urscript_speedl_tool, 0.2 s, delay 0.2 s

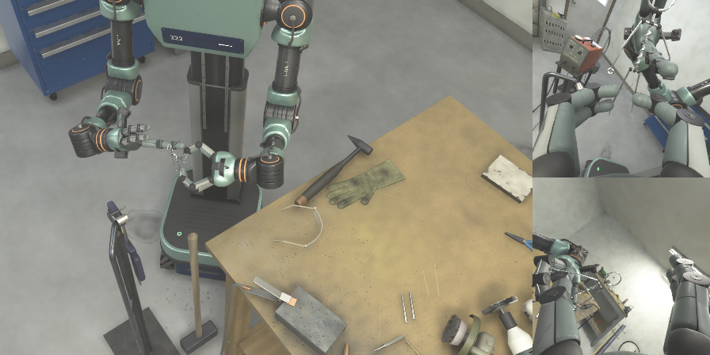R -172 1021 844, 89 -38 -25, -46 -79 -41, 126, tips 0 -76 145, 12 74 147, -12 74 147. L -135 1138 852, -98 17 13, 4 -48 88, 19, tips 0 23 131, 12 -10 130, -12 -17 131. Camera 1428, 6 81 59, 100 -8 0

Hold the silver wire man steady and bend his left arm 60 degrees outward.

speedl(in_tool([0.013, 0.031, 0.007, 0.00, 0.00, 0.00]), a=5) # right
rq_move(11) # right
set_thumb([0.000, 0.000, 0.000]) # right
set_index([0.000, 0.000, 0.000]) # right
set_middle([0.000, 0.000, 0.000]) # right
speedl(in_tool([0.000, 0.000, 0.000, 0.00, 0.00, 0.00]), a=5) # left
rq_move(247) # left
set_thumb([0.000, 0.000, 0.000]) # left
set_index([0.000, 0.000, 0.000]) # left
set_middle([0.000, 0.000, 0.000]) # left
